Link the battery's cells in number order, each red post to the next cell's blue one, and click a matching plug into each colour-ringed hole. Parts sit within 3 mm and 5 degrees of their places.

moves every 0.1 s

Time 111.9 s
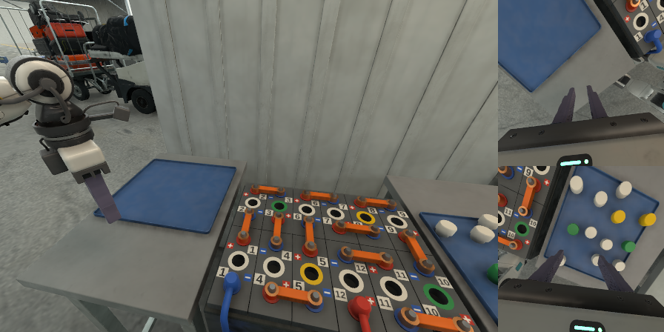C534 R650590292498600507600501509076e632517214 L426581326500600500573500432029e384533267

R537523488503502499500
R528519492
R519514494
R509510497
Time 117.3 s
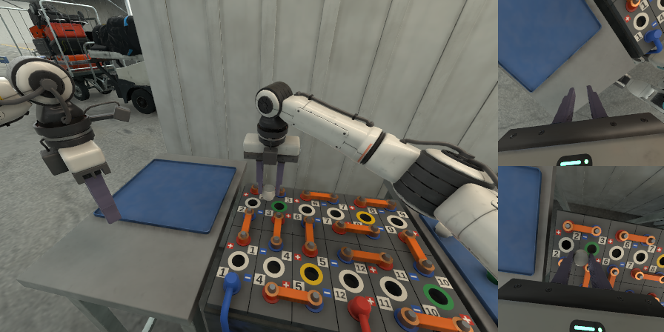C534 R512596362502600509598499482037e566545307 L426581326500600500573500432029e384533267

R471508514501501501500
R481509510
R491511506
R497511501
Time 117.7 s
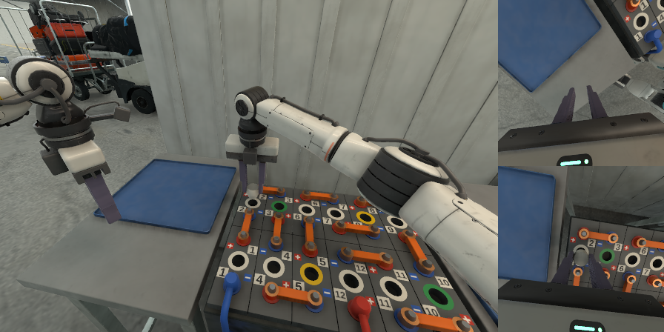C534 R503599366502599510598500481037e554545307 L426581326500600500573500431029e384533267

R500507500
hold
hold
hold
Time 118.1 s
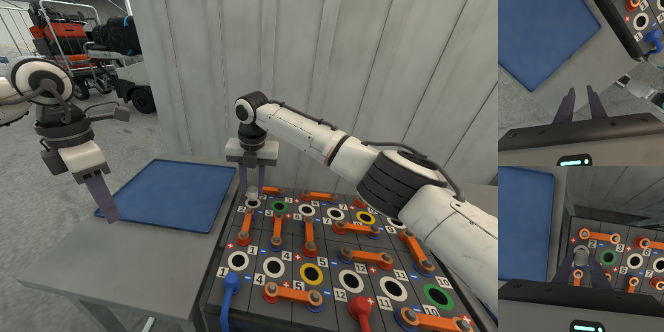C534 R503601366502599510598500481037e554546306 L426581326500600500573500432029e384533267

R501509500
R502517501
R501518501
R500515501e501504500
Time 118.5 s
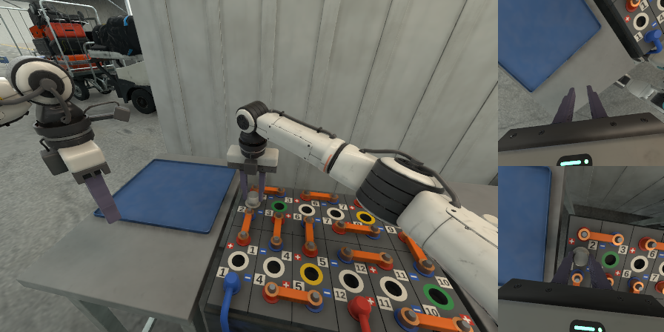C534 R504607367502599510598500481037e555549306 L426581326500600500573500432029e384533267

R500513500
R500512500
R500513500
R501516501
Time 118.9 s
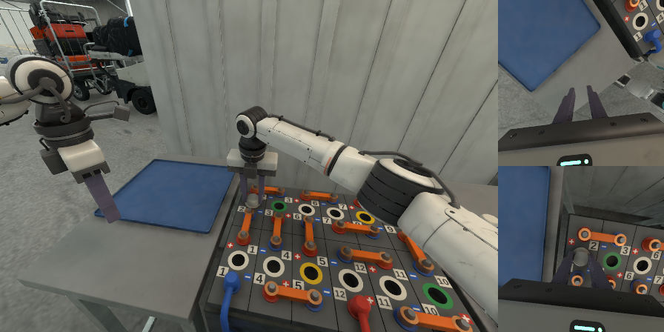C533 R503609367502599511598501481037e555549307 L426581326500600500573500432029e384533268

R501517501
R501516500
hold
hold
R501506500
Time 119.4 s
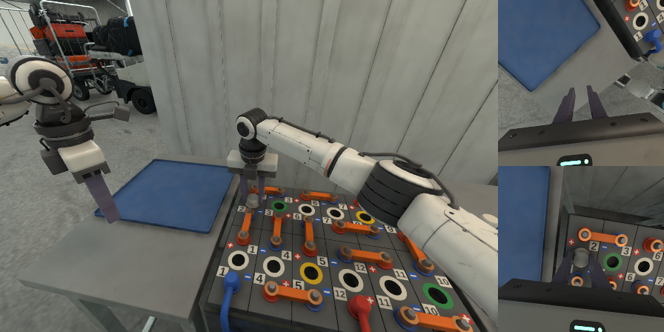C534 R503610367502599511598501482036e555550307 L426581326500600500573500432029e384533268

R500500500
R500499499
hold
hold
